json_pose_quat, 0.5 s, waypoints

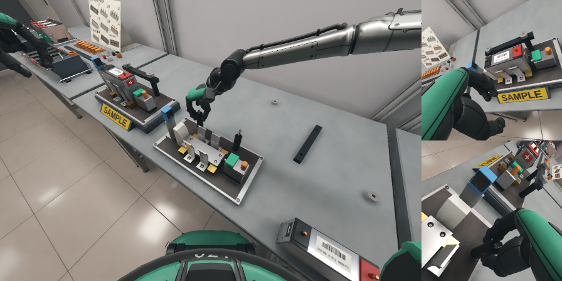R 514 42 89, 1 0 -100, 45 89 0, 15, tips 15 31 124, 24 59 125, 6 62 125, -10 43 56, -22 42 51. L 494 437 274, 0 0 -100, -98 17 0, 36, tips 15 -21 124, 24 -72 125, 7 -72 126, -10 -40 66, -22 -39 59. Base. Head 0 45. Camera 136 1 436, 61 0 -79, 0 -100 0
{"right": {"position": [0.514, 0.042, 0.089], "rotation": [0.004, 0.230, 0.973, 0.000], "gripper": 0.015, "thumb": [0.015, 0.031, 0.124], "index": [0.024, 0.059, 0.125], "middle": [0.006, 0.062, 0.125], "ring": [-0.010, 0.043, 0.056], "little": [-0.022, 0.042, 0.051]}, "left": {"position": [0.494, 0.437, 0.274], "rotation": [0.001, 0.643, -0.766, -0.003], "gripper": 0.036, "thumb": [0.015, -0.021, 0.124], "index": [0.024, -0.072, 0.125], "middle": [0.007, -0.072, 0.126], "ring": [-0.010, -0.040, 0.066], "little": [-0.022, -0.039, 0.059]}, "base": [0.000, 0.000, 0.000], "head": [0.001, 0.780]}

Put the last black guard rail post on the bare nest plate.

{"right": {"position": [0.516, 0.041, 0.068], "rotation": [0.006, 0.231, 0.973, 0.000], "gripper": 0.000, "thumb": [0.016, 0.047, 0.119], "index": [0.022, 0.052, 0.122], "middle": [0.006, 0.053, 0.121], "little": [-0.021, 0.042, 0.051]}, "left": {"gripper": 0.037, "thumb": [0.016, -0.021, 0.124], "middle": [0.007, -0.073, 0.126], "little": [-0.021, -0.039, 0.059]}}
